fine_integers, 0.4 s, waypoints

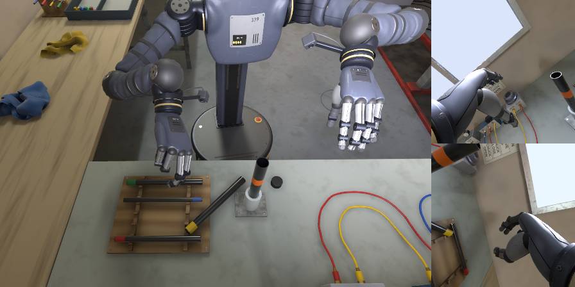R 656 -297 1031, 44 -42 -79, 86 43 25, 41, tips 15 19 124, 24 75 125, 6 74 125, -10 40 66, -21 39 59. L 653 74 1111, 47 -16 -87, -82 28 -50, 96, tips 15 12 123, 21 -106 124, 4 -106 125, -13 -107 122, -28 -104 102. Base. Camera 927 -221 1530, -56 7 -83, 14 99 -1
65597,-29667,103123,13907,20634,-1439,4084,1513,1867,12405,2366,7458,12541,627,7442,12547,-960,4003,6561,-2130,3894,5904,65303,7419,111077,-16112,22599,-6034,9600,1507,1199,12309,2108,-10566,12423,399,-10620,12530,-1253,-10690,12154,-2813,-10437,10222,0,0,0

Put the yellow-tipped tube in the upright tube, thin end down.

58884,-20858,93304,13923,24383,953,4174,1516,1792,12405,2374,7459,12528,620,7508,12544,-964,4002,6567,-2117,3893,5950,65302,7411,111078,-16112,22595,-6035,9600,1507,1199,12309,2108,-10565,12424,399,-10619,12530,-1253,-10689,12154,-2813,-10437,10222,1,0,0
